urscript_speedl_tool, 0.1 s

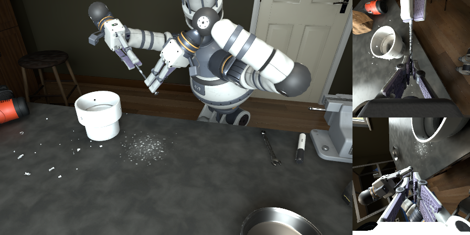R -135 275 754, 56 50 -66, -22 86 46, 8. L -68 319 683, -62 78 8, 56 37 75, 5. Camera 460, 0 54 84, 100 0 0

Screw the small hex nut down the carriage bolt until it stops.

speedl(in_tool([0.007, -0.007, 0.001, 0.00, -0.08, 2.23]), a=5) # right
rq_move(254) # right
speedl(in_tool([0.000, 0.000, 0.000, 0.00, 0.00, 0.00]), a=5) # left
rq_move(255) # left
